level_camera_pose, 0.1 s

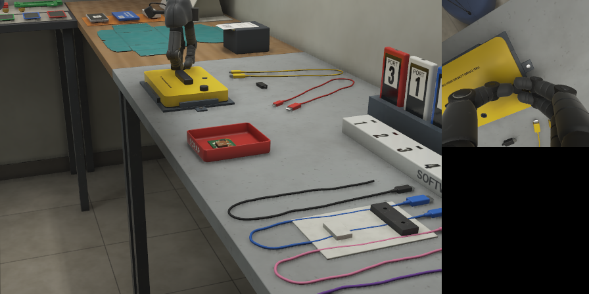R -104 391 1500, 0 100 -1, 19 1 98, 3, tips 0 -15 158, 15 6 157, -15 15 161. Base. Camera 1278, 0 37 93, 100 1 0
R474598625500600499519501598003t500500500i500500500m500500500 B500500500

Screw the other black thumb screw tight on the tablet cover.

R474598626500600499559501581000t500516490i500495497m500482489
